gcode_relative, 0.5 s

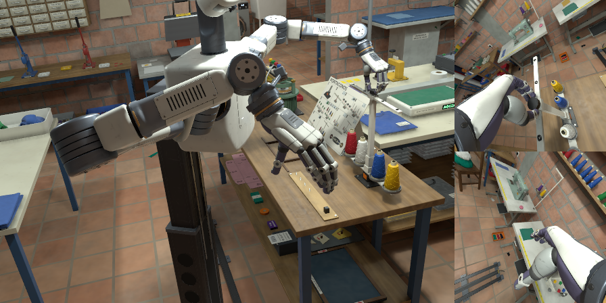R 358 -419 561, 0 -1 -100, 96 -29 0, 96, tips 15 -12 123, 21 106 124, 4 106 125, -13 107 122, -28 104 102. L 490 539 412, 0 0 -100, -77 64 0, 25, tips 15 -26 125, 24 -67 126, 6 -65 125, -10 -42 56, -22 -41 51. Base. Camera 471 -1135 976, -31 84 -44, 95 30 -10

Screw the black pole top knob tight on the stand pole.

T2 G91 G1 X0.2 Y-0.5 Z-0.1 A0.3 B0.3 C35.8 S34.4
T2 M100 (thumb) -0.1 2.2 0.1
T2 M100 (index) 0.1 -2.3 0.0
T2 M100 (middle) 0.0 -4.1 0.1
T2 M100 (ring) 0.2 1.6 7.9
T2 M100 (little) 0.2 1.6 4.6
